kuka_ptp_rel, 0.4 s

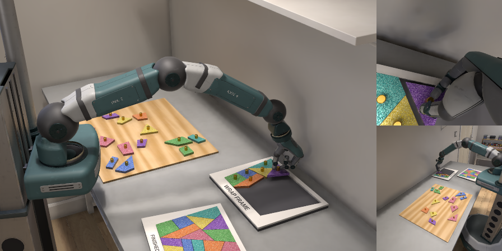R joints -6 66 58 38 16, 743 95 40, -31 13 -94, 94 -12 -32, 5, tips 20 21 126, 19 44 117, 5 40 64. Torso joints 628. Base. Camera 302 -1335 985, 8 88 -46, 99 -11 -4

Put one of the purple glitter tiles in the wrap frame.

PTP_REL {A1 -0.07, A2 1.03, A3 -0.77, A4 0.00, A5 -0.89}
GRIP(1.5)
SET_thumb({thumb_x 1.3, thumb_y -0.1, thumb_z 0.3})
